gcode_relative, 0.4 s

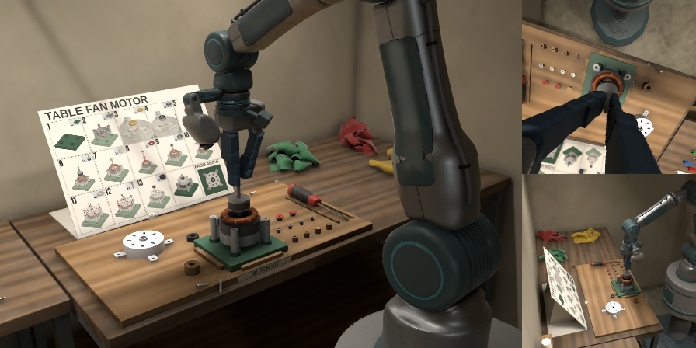R 482 63 172, 0 0 -100, -5 100 0, 7. Base. Camera -441 611 579, 78 -51 -35, -56 -83 -2

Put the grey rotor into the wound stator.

G91 G1 X0.5 Y-0.3 Z-26.2 A0.0 B0.0 C0.0 S0.0
